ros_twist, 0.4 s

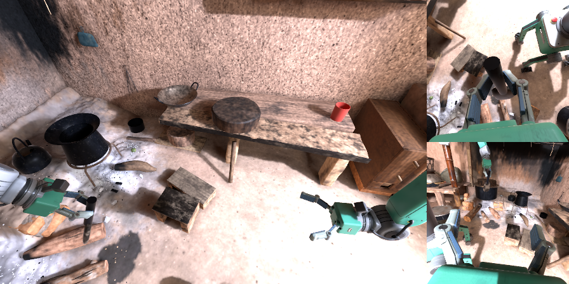R 311 -350 270, 39 92 -7, 91 -40 -12, 116. L 469 258 303, 1 -55 -83, -100 -3 1, 23. Base. Camera 123 -19 829, 69 -18 -70, -25 -97 0

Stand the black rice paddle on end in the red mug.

right_twist: {linear: {x: 0.000, y: 0.000, z: 0.000}, angular: {x: 0.00, y: 0.00, z: 0.00}}
right_gripper: {position: 0.116}
left_twist: {linear: {x: 0.001, y: 0.001, z: -0.001}, angular: {x: -0.02, y: -0.01, z: 0.01}}
left_gripper: {position: 0.000}
cmd_vel: {linear: {x: 0.204, y: -0.226}, angular: {z: -0.252}}
